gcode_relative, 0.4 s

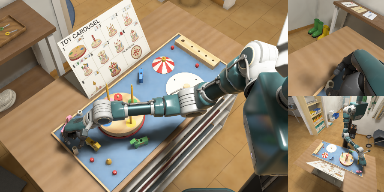R 653 -164 90, 14 33 -93, 93 -37 1, 18, tips 15 23 124, 15 69 125, 6 43 74, -10 40 66, -21 39 60. Base. Camera 392 365 1193, -1 -56 -83, -100 2 1

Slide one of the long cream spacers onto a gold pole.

G91 G1 X1.2 Y1.1 Z-1.5 A0.3 B-0.1 C-0.2 S19.2
M100 (thumb) 0.1 -1.6 0.8
M100 (index) -0.2 2.9 0.8
M100 (middle) 0.0 -0.1 1.7
